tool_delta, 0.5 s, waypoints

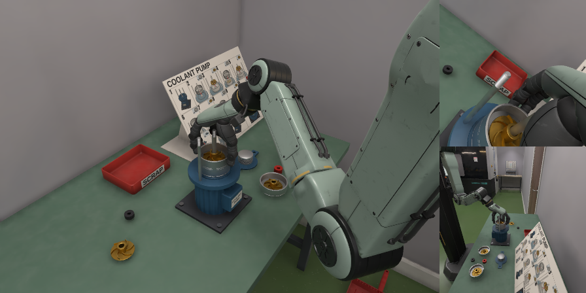R -9 495 669, 0 100 0, -81 0 58, 80, tips 19 7 149, 31 106 150, 8 106 150, -13 48 79. Camera 678, 1 58 82, 100 -1 0

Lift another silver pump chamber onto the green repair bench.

R500500488500500500482t502528498i499483500m500485498r500500493
